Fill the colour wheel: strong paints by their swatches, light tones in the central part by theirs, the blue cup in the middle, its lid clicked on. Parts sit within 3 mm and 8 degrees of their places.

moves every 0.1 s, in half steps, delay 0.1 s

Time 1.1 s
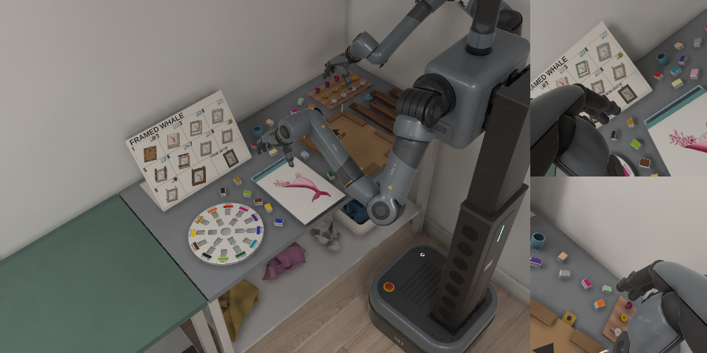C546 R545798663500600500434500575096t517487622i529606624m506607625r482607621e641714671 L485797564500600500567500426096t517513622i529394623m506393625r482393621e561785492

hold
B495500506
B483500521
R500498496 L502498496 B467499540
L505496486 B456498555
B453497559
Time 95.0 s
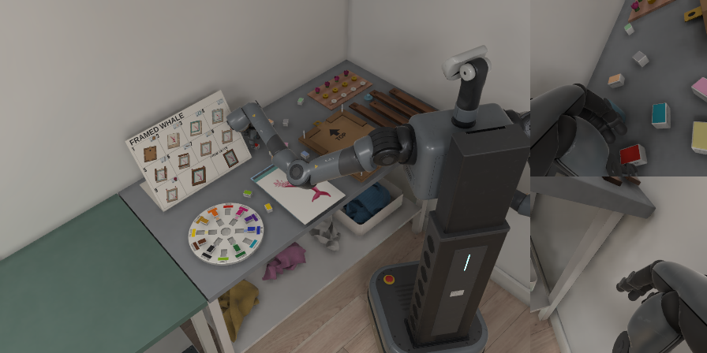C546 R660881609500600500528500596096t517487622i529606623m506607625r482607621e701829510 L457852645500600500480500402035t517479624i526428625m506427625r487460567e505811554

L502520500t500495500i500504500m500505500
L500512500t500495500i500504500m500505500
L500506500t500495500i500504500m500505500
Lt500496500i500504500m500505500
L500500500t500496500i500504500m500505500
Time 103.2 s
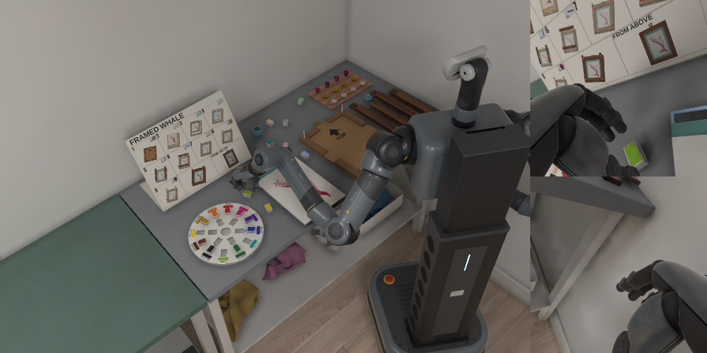C546 R660881609500600500528500596096t517487622i529606623m506607625r482607621e701829510 L452850580500600500593500464041t517482624i526425625m506424624r487460566e532828506

hold
L498508502
L494518503
L494526503
L498528502t500496500i500503500m500502500
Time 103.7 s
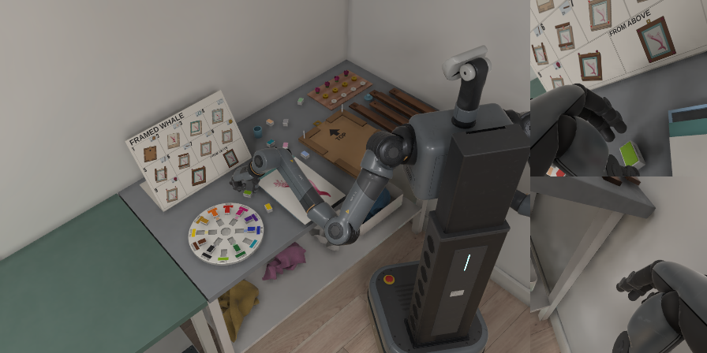C546 R660881609500600500528500596096t517487622i529606623m506607625r482607621e701829510 L451852580500600500593500464041t517482624i526425625m506424624r487460566e532828506

L500522500t500494500i500505500m500505500
L500512500
L500506500t500495500i500505500m500505500
Lt500496500i500505500m500505500
Lt500496500i500505500m500505500
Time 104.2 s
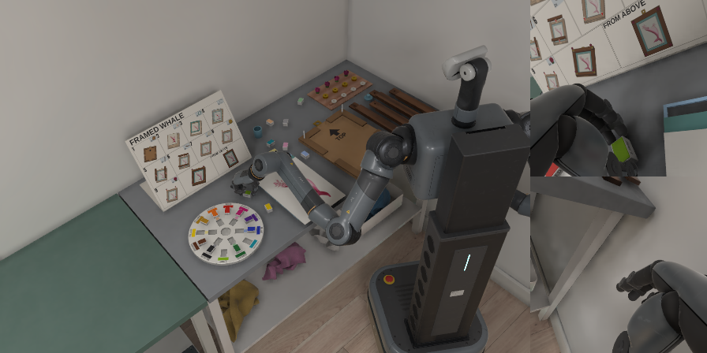C546 R660881609500600500528500596096t517487622i529606623m506607625r482607621e701829510 L451857580500600500593500464029t517476624i526430625m506430624r487460566e534829507

Lt500500499i500501500m500500501
Lt500493498i500502499m500501499
L500498500t501487497i500505499m500504498r500500497
L500488498t501483496i499508498m500507497
L499476492500502500500t502485496r500500497
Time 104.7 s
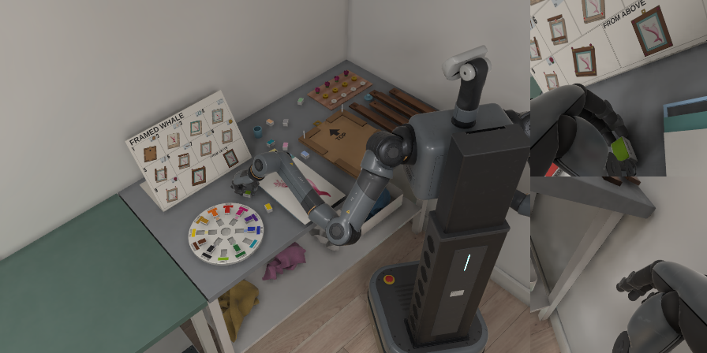C546 R660881609500600500528500596096t517487622i529606623m506607625r482607621e701829510 L451856580500600500593500464026t517474623i525432625m506431624r487460565e534829507

L492468473500512500500i499509498m500508498r500500497
L486466453500524500500r500500497
L484470436500532500500r500500497
L482476428500536500500r500500497
L480482428500538500500
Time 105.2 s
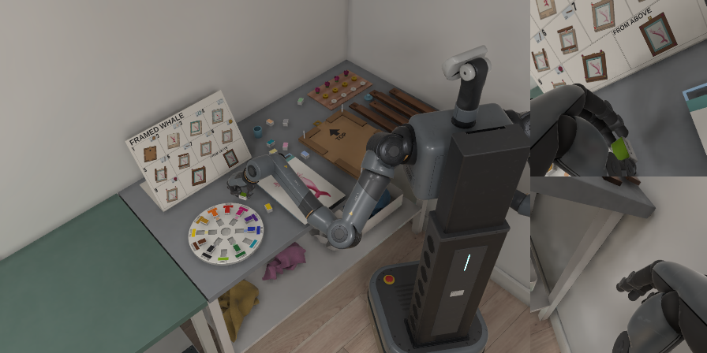C546 R660881609500600500528500596096t517487622i529606623m506607625r482607621e701829510 L447848567500600500583500445025t517474623i525432625m506432625r487460560e534822497

L480488432500538500500r500499498
L482492434500538500500
L482494434498538498500
L482494434500538498500r500499499
L484496434500538500500
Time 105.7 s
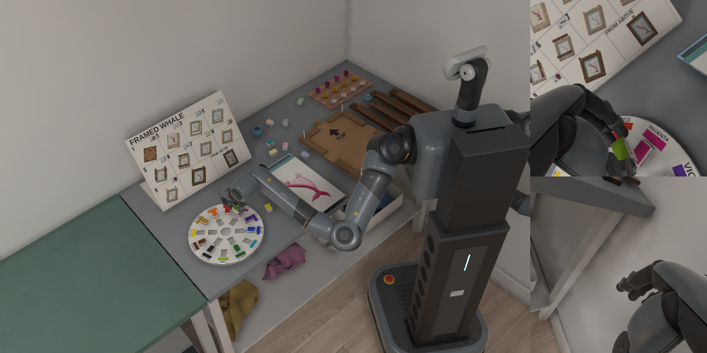C546 R660881609500600500528500596096t517487622i529606623m506607625r482607621e701829510 L443845551500600500562499422025t517474623i525432625m506432625r487459558e534815491

L484498434500538500500
L482498434500538500500m500507497r500499499
L482502434500538500500
L482504432500538500500
L480506430500538500500
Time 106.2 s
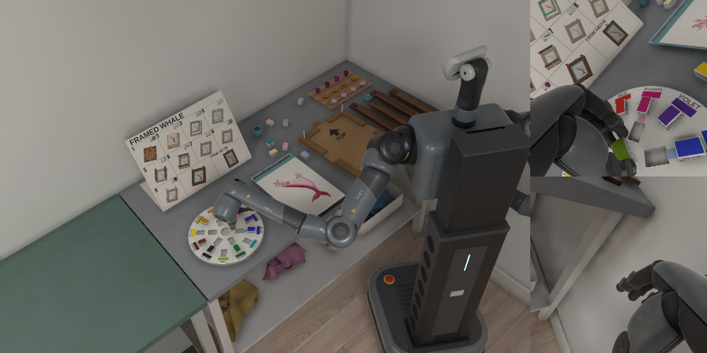C546 R660881609500600500528500596096t517487622i529606623m506607625r482607621e701829510 L437845532500600500528500404025t517474623i525432625m506432624r486457557e528808490

L478508428498538500500
L480514430498536500500
L482518434500532500500
L488520451500520500500
L493518469498510500500
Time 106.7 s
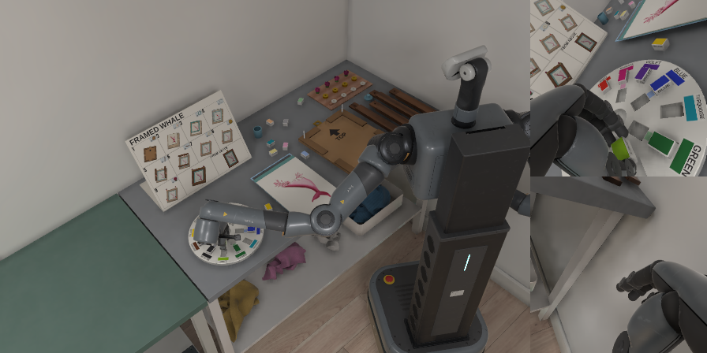C546 R660881609500600500528500596096t517487622i529606623m506607625r482607621e701829510 L433849516500600501500501400025t517474623i525432625m506432624r486457557e518801495

L497510486498504500500
hold
hold
L502504498
L502506498500498500500
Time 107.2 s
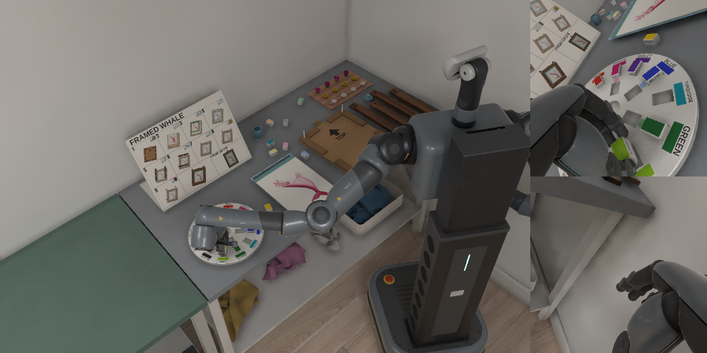C546 R660881609500600500528500596096t517487622i529606623m506607625r482607621e701829510 L432850513500600500497500400025t517474623i525432625m506432624r486457557e515799498

L500506498
L500506500
L500506500
L500506500
L500506500
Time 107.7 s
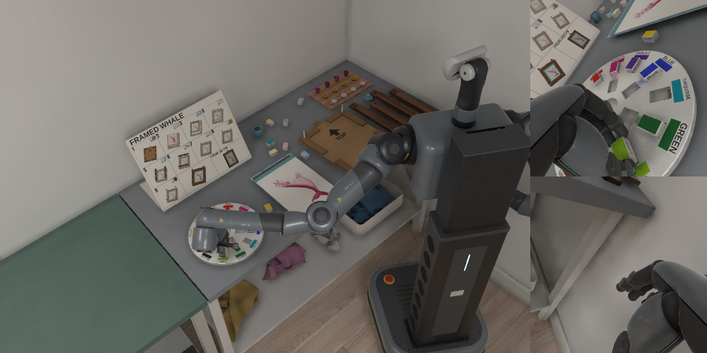C546 R660881609500600500528500596096t517487622i529606623m506607625r482607621e701829510 L432853513500600500498500400025t517474623i525432625m506432624r486457557e515800498

L500506500
hold
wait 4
L502498500
hold
hold
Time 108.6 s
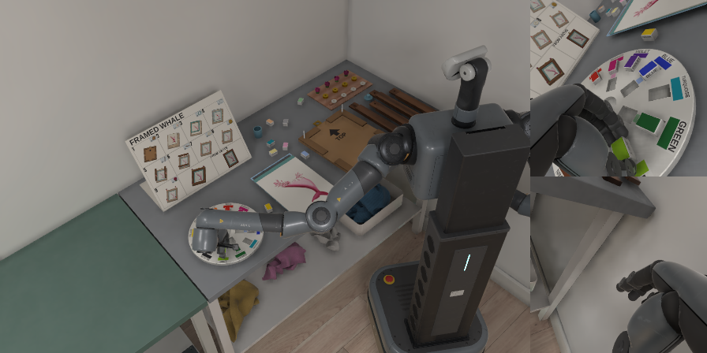C546 R660881609500600500528500596096t517487622i529606623m506607625r482607621e701829510 L432853513500600500498500400025t517474623i525432625m506432624r486457557e515800498

hold
Lt500493499i500504499m500504499
L500502500t500501500i500501500m500501500
Li500499500m500499500
Lt500501500i500498500m500498500
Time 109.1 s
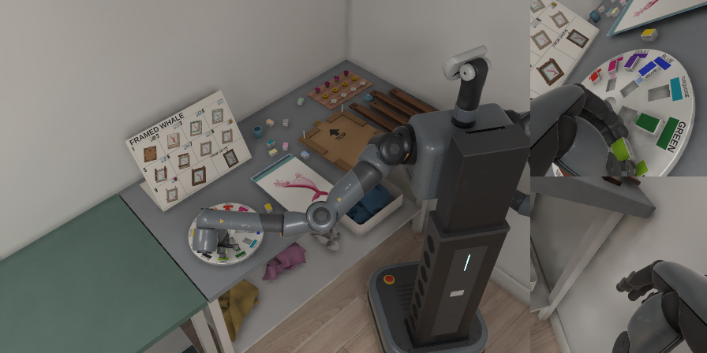C546 R660881609500600500528500596096t517487622i529606623m506607625r482607621e701829510 L432853513500600500498500400028t517476623i525431625m506431624r486457557e515801498

Lt500501500i500497500m500497500
Lt500502500i500497500m500497500
Lt500506500i501494500m500495500r500501504
Lt500505500r500502506
L500496500m500497500r500502507
L500490500r500501505
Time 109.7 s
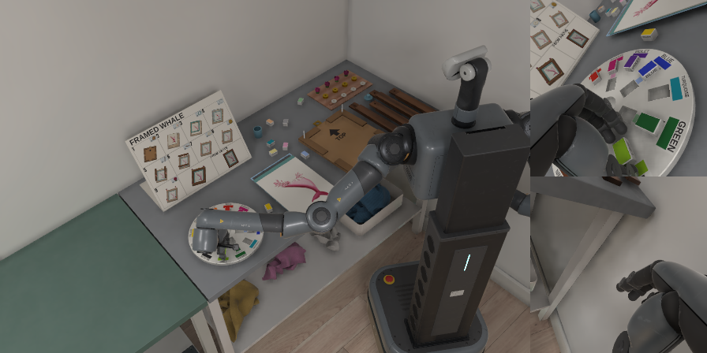C546 R660881609500600500528500596096t517487622i529606623m506607625r482607621e701829510 L432853513500600500498500400038t517480623i526425625m506426625r487459560e515801498

L502480500m500499500r500500504
L504472502
L511464513500496500500r500500502
L524460528500492500500
L542464552500486500500
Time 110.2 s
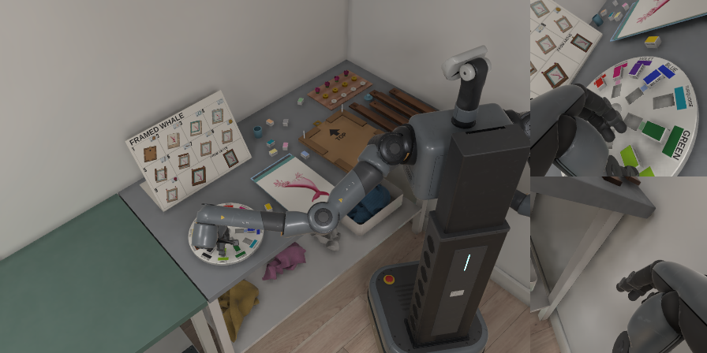C546 R660881609500600500528500596096t517487622i529606623m506607625r482607621e701829510 L433848514500600500499500400041t517482623i526424625m506425625r487459566e517800495

L558472569500482500500
L567484582500478500500
L570492589500476500500e566552484
L570500591502476500500e560556497
L568504588502476500500e556548499
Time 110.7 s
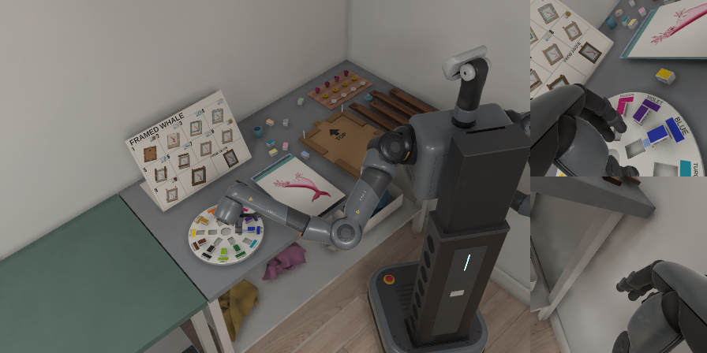C546 R660881609500600500528500596096t517487622i529606623m506607625r482607621e701829510 L450841534500600499519499402041t517482623i526424625m506424625r487460567e537812487

L569512586500476500500
L567516584502476500500
L559522576502480500500
L549524563502486500500
L534524543500492498500
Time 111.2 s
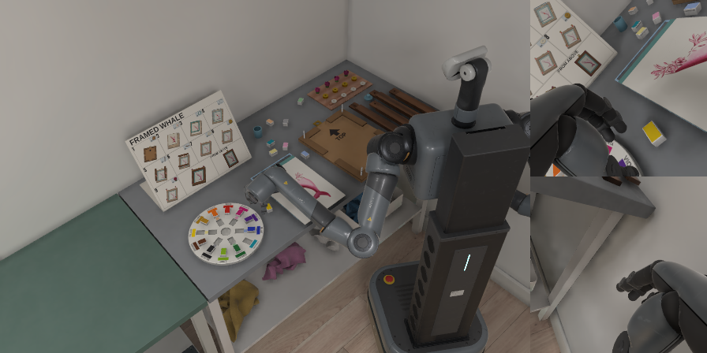C546 R660881609500600500528500596096t517487622i529606623m506607625r482607621e701829510 L466845554500600500537500407041t517482623i526424625m506424625r487460567e547820487

L520522524500496498500
L509514511
hold
L500500500
hold
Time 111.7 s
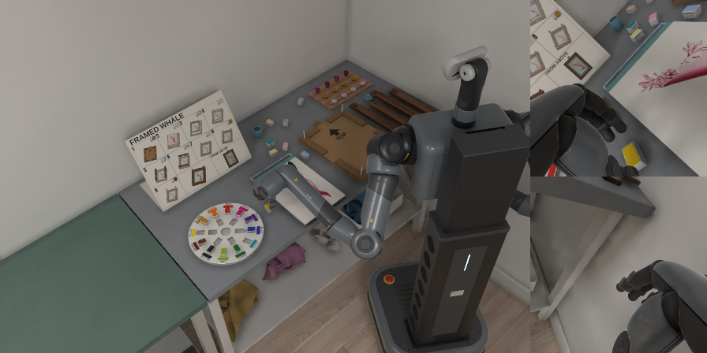C546 R660881609500600500528500596096t517487622i529606623m506607625r482607621e701829510 L471850560500600500541500409041t517482623i526424625m506424625r487460567e550823488

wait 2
L500510502
L498520504
L498526504
L498526502t500497500i500503500m500503500
L500522500t500495500i499506500m500505500
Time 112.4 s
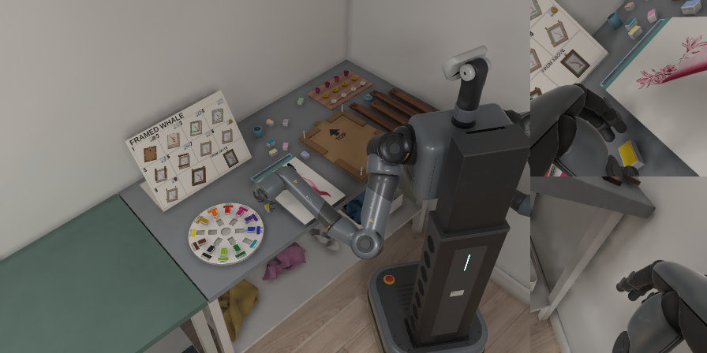C546 R660881609500600500528500596096t517487622i529606623m506607625r482607621e701829510 L471853561501600500541500409041t517482623i526424625m506424625r487460567e550823489

L500514500m500505500
Lt500496500i499506500m500505500
Lt500497500i499506500m500505500
Lt500497500i499506500m500505500
Lt500501500i500501500m500505500
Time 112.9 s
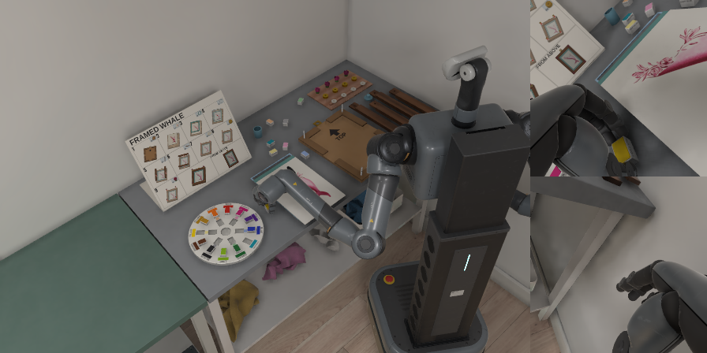C546 R660881609500600500528500596096t517487622i529606623m506607625r482607621e701829510 L470857561500600500541500409029t517477623i525432625m506431625r487460567e551824489

Lt500496499i500503499m500501499
L500498500t501490498i500505498m500503498r500500498
L498488500t502483497i499508498m500505498r500500497
L492476497500496500500t502483496m500506498
L473468490500486500500i499509498m500507498r500500497
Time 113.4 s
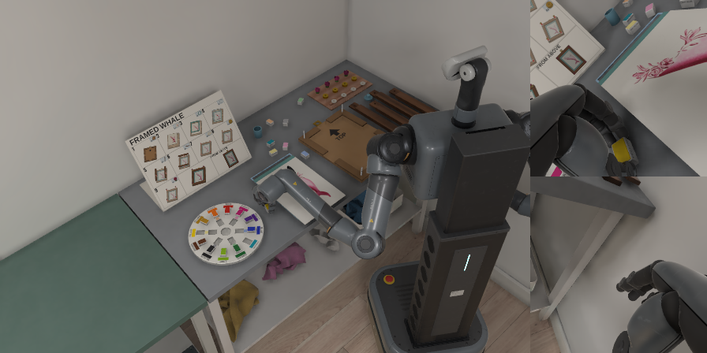C546 R660881609500600500528500596096t517487622i529606623m506607625r482607621e701829510 L470855561500600500541500409025t517475623i525434625m506433624r487460564e550824489

L454466480500476500500r500500497
L438470474500468500500
L430476472500462500500r500500497
L428482471500462502500
L430486472500460502500
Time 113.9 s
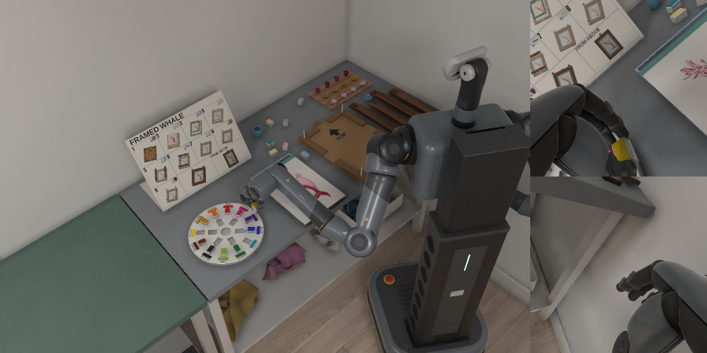C546 R660881609500600500528500596096t517487622i529606623m506607625r482607621e701829510 L458848556501600500561500421025t517475623i525434625m506433624r487460561e544823491

L432490472500460502500r500499497
L432494472498462502500
L432496472498462500500
L432498474500460500500
L432500474500460502500r500498499
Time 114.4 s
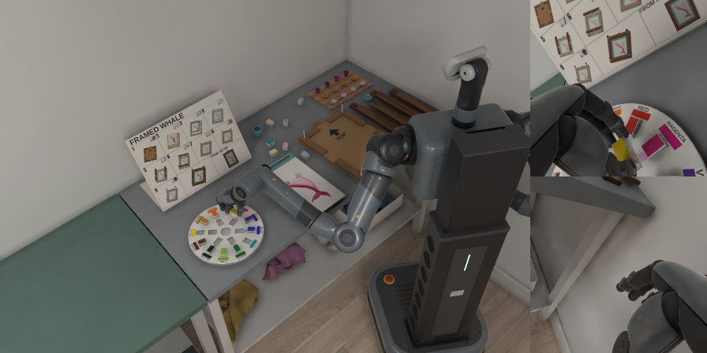C546 R660881609500600500528500596096t517487622i529606623m506607625r482607621e701829510 L439845548501600500585499447025t517475623i525434625m506433624r487459557e536822496

L432502474498462502500
L430506472498462502500
L428510471498462502500
L428514471500464502500
L434520474500468502500
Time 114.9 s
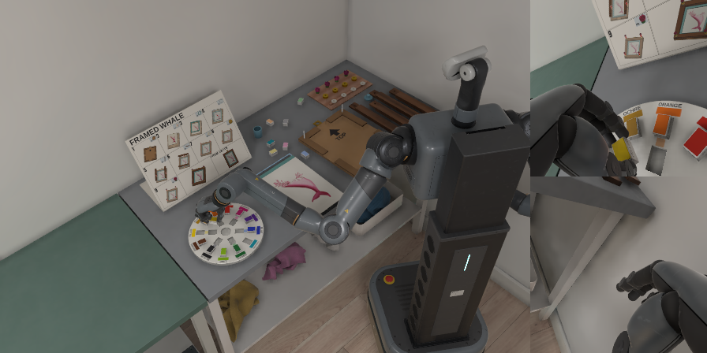C546 R660881609500600500528500596096t517487622i529606623m506607625r482607621e701829510 L420846541501600500598499480025t517475623i525434625m506433624r486457556e525821504

L453522482498480502500
L471520489498490502500
L486512495
L496504498500498500500
hold
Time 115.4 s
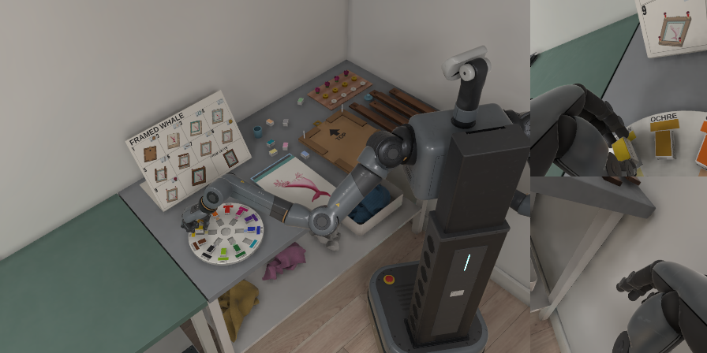C546 R660881609500600500528500596096t517487622i529606623m506607625r482607621e701829510 L409850536500600500600500497025t517475623i525434625m506433624r486457556e519819510

hold
L502502500500498502500
L502504500
L502506500500498500500
L502508500
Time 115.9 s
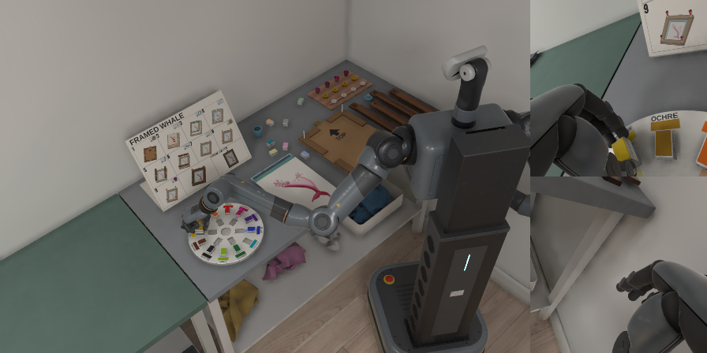C546 R660881609500600500528500596096t517487622i529606623m506607625r482607621e701829510 L409851536499600500600501498025t517475623i525434625m506433624r486457556e519820510

L502510500
L500508500
L500508500
L500506500
hold
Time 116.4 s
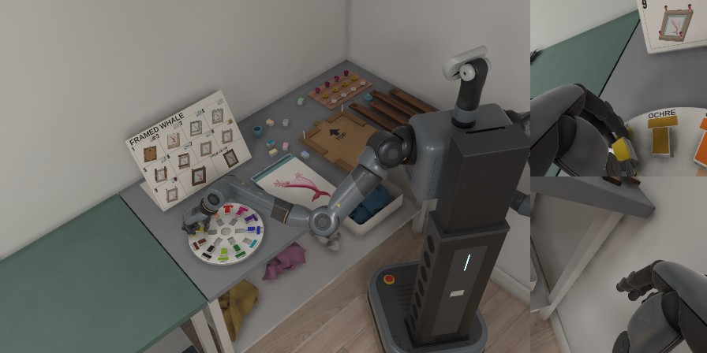C546 R660881609500600500528500596096t517487622i529606623m506607625r482607621e701829510 L409853536500600500600500499025t517475623i525434625m506433624r486457556e520820511

hold
hold
L500502500t500492499i500505499m500504499
Lt500501500i500501500m500501500
Li500499500m500499500
Lt500501500i500498500m500498500
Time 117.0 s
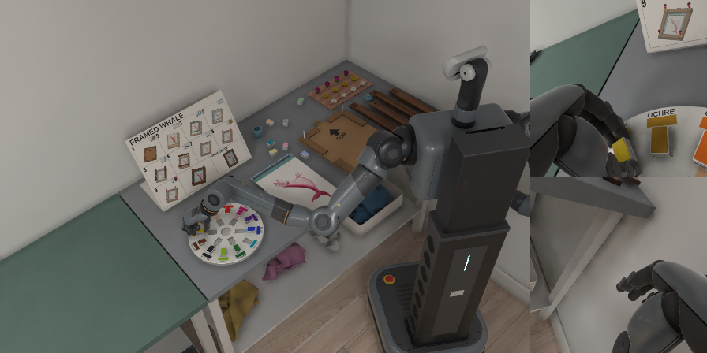C546 R660881609500600500528500596096t517487622i529606623m506607625r482607621e701829510 L409853536500600500600500499027t516477624i525433625m506433625r486457556e520820511

Lt500501500i500497500m500497500
Lt500502500i500496500m500497500
Lt500506500i501490500m500493500r500502504
Li501490500r500501505
L500498500t500503500i501491500r500501505
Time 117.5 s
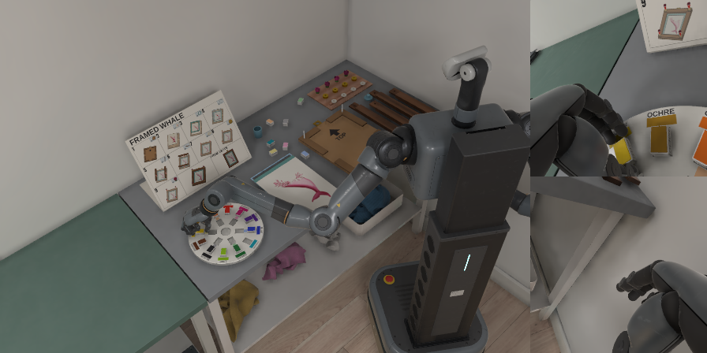C546 R660881609500600500528500596096t517487622i529606623m506607625r482607621e701829510 L409854536500600500600500499040t516482624i526425625m506426625r487458559e520820511

L500492500t500495500i500502500m500504500r500502508
L500480500t501493499m500503499r500502506
L502468502t501488498i499508499m500505498r500501502
L509454515500502500500t500498500i500502500m500502500r500500501
L517444532500506500500t500500501i500501499
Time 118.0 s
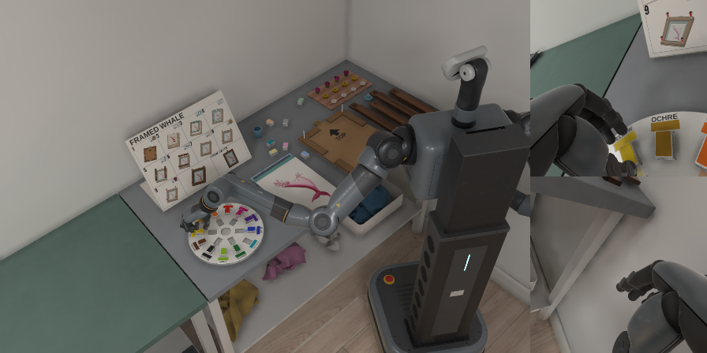C546 R660881609500600500528500596096t517487622i529606623m506607625r482607621e701829510 L410849537500600500600500499029t517474623i526428624m506429623r487460566e519819510

L531444555500512500500t500496500i500504500m500503500r500500499
L543450576500516500500t500502500i500501500m500500501r500500501
L550460589500518498500m500499500e500502504
L554468593500518498500e499502506
L554476593500518500500
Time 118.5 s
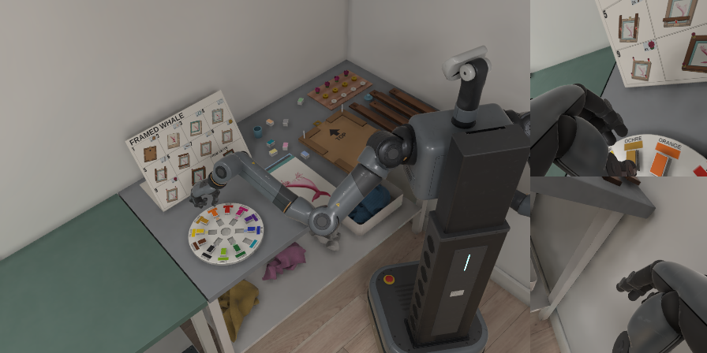C546 R660881609500600500528500596096t517487622i529606623m506607625r482607621e701829510 L420836555500600500599500486030t517476623i526430624m506430625r487460567e519819510

L554482595500520500500
L554486595500520498500
L556488597502522498500
L556492597502522498500
L556496597500522500500
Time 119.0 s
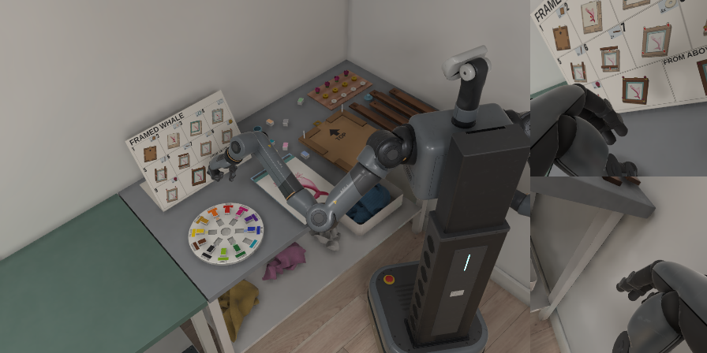C546 R660881609500600500528500596096t517487622i529606623m506607625r482607621e701829510 L435832580500600500595500468031t517477623i526429624m506429624r487460567e518821515

L556498597500522500500e486498527
L556500597500522500500
L554504595502522498500
L554506595502520498500
L556510597502520500500
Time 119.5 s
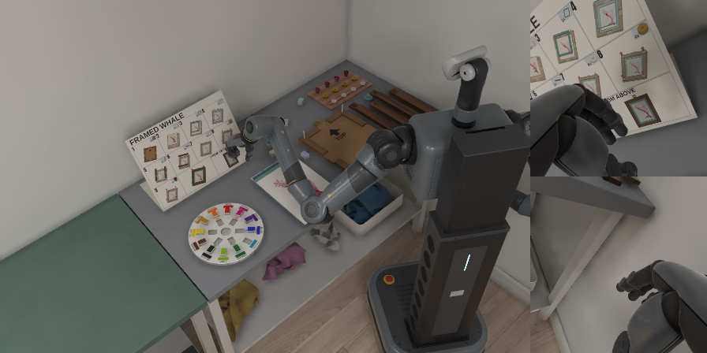C546 R660881609500600500528500596096t517487622i529606623m506607625r482607621e701829510 L449832606500600500587500450031t517477623i526429624m506429624r487460567e515821523

L556514597500520500500
L554518595500520500500
L554524593502520500500
L552532591502520500500
L550538587500518498500
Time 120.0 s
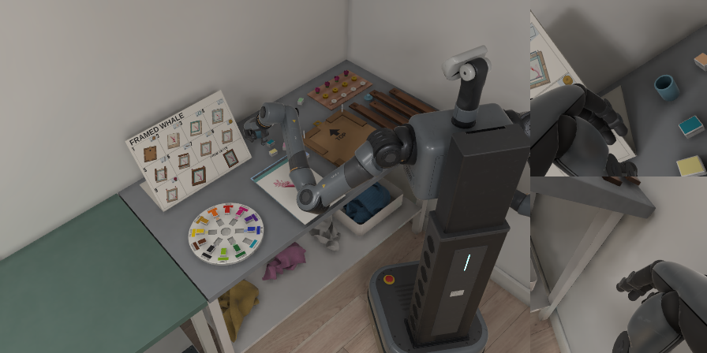C546 R660881609500600500528500596096t517487622i529606623m506607625r482607621e701829510 L464837632500600500576500435031t517477623i526429624m506429624r487460567e512822535

L544544574502514498500e501504538
L533548557502512500500e506506527
L519542534
L511532517
L504518504
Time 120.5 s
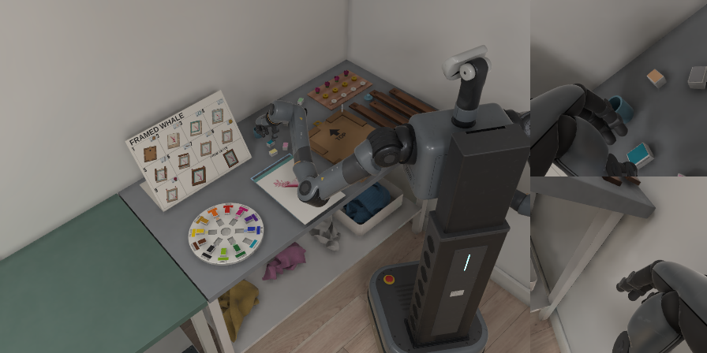C546 R660881609500600500528500596096t517487622i529606623m506607625r482607621e701829510 L473849647500600500569500427031t517477623i526429624m506429624r487460567e513824545

hold
hold
L500498500
L500500502
L500508504
L500518504
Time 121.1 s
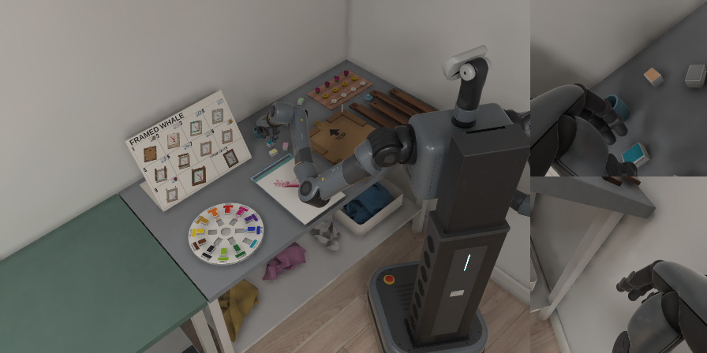C546 R660881609500600500528500596096t517487622i529606623m506607625r482607621e701829510 L473851648500600500569500428031t517477623i526429624m506429624r487460567e514825546

L500524504500498500500
L500526502t500498500i500502500m500502500
L500522500t500496500i500504500m500505500
L500514500i500504500
L500506500t500496500i500504500m500505500
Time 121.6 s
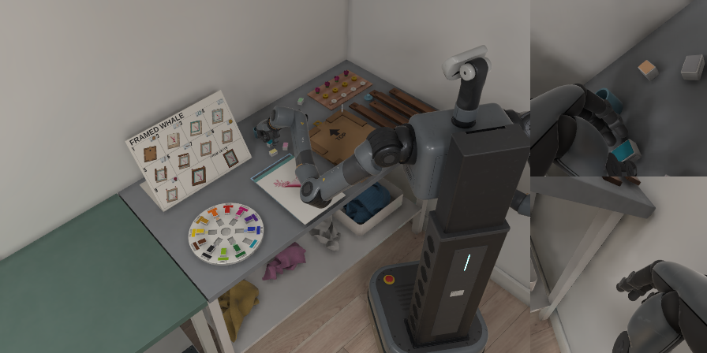C546 R660881609500600500528500596096t517487622i529606623m506607625r482607621e701829510 L473856648500600500570500428026t517475623i525432624m506432624r487460567e515826546

Lt500497500i500504500m500505500
Lt500497500i500504500m500505500
Lt500497500i500504500m500505500
Lt500502500i500505500m500501500
L500498498t500499500i500501500
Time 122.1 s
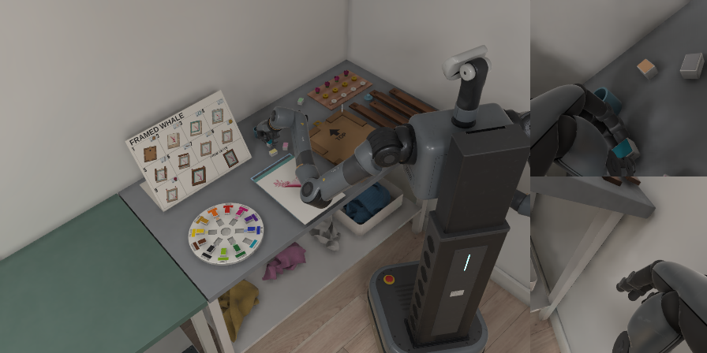C546 R660881609500600500528500596096t517487622i529606623m506607625r482607621e701829510 L473857648500600500570500428018t517472624i525437625m506438625r487460567e515826546

L500488496t501493498i500502499m500503498r500500499
L499476490500502500500t501486496i500503498m500506497r500500497
L495468469500508500500t501484496i500506498m500507497
L489466443500514500500r500500497
L485468416500522500500i499507498r500500497
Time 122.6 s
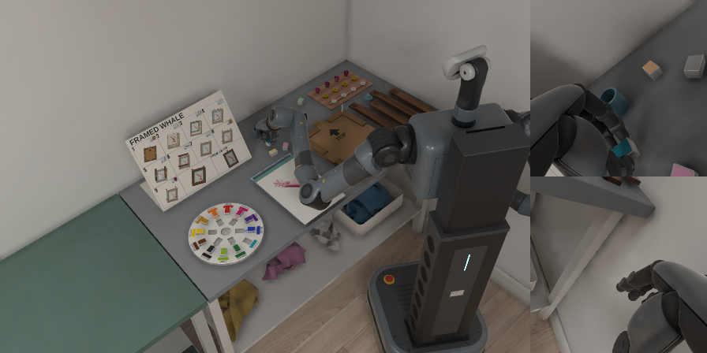C546 R660881609500600500528500596096t517487622i529606623m506607625r482607621e701829510 L472851644500600500567500425015t517470623i525437624m506439624r487460564e514825543

L483472398500528500500m500507497r500500497
L482476392500532498500r500500497
L482480390500532498500r500500497
L482486390498534500500
L482488390498536500500r500499497
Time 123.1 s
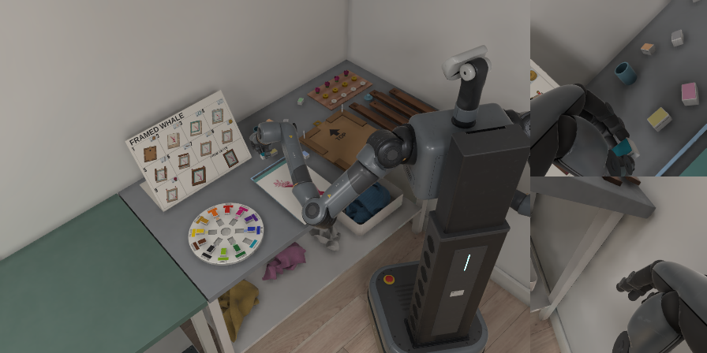C546 R660881609500600500528500596096t517487622i529606623m506607625r482607621e701829510 L467845614500600500542500409015t517470623i525437624m506438624r487460559e517820515

L482490388498538498500
L482492388500538498500
L482494386500538500500r500499499
L480496388498538500500
L480498386498538498500
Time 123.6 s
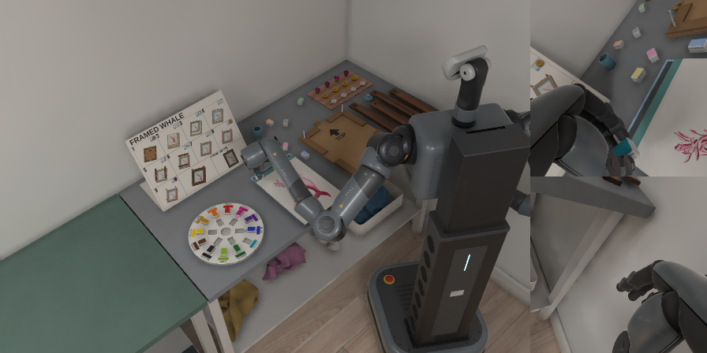C546 R660881609500600500528500596096t517487622i529606623m506607625r482607621e701829510 L462842584499600500508500400015t517470623i525437624m506438624r487458557e524814499

L480500388498538498500
L482502388498538498500
L482504388500536498500
L482508386500536498500
L482510386498534498500
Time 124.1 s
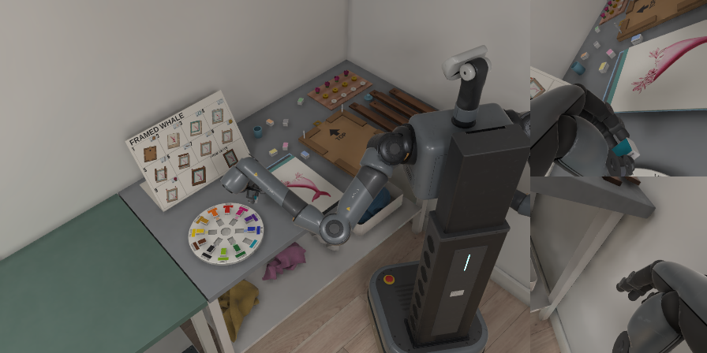C546 R660881609500600500528500596096t517487622i529606623m506607625r482607621e701829510 L458842557499600501477501403015t517470623i525437624m506438624r487458557e526810494

L482514388498534498500
L482518392498532498500
L484524404498526498500
L487530419498520498500
L491528445498512500500
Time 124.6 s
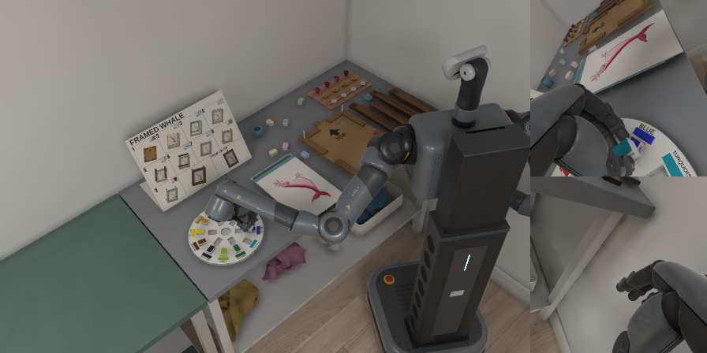C546 R660881609500600500528500596096t517487622i529606623m506607625r482607621e701829510 L453846530500600501451501413015t517470623i525437624m506438624r487458557e524805492

L497524472498506500500
L499516488
hold
hold
hold
L502502500500504500500
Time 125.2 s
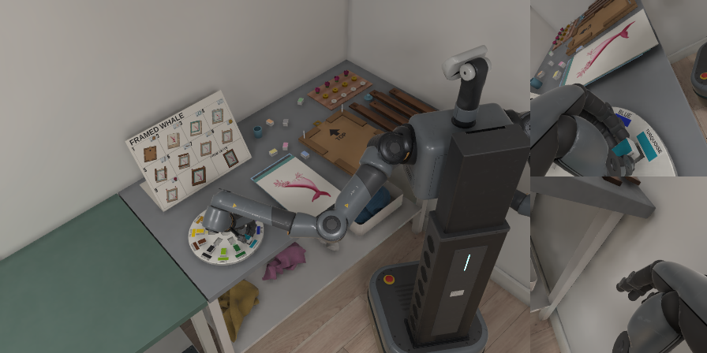C546 R660881609500600500528500596096t517487622i529606623m506607625r482607621e701829510 L452851524500600500448500415015t517470623i525437624m506438624r487458557e523805492

L502504500500508500500
L502506500
L500506500
L500506500
L500506500
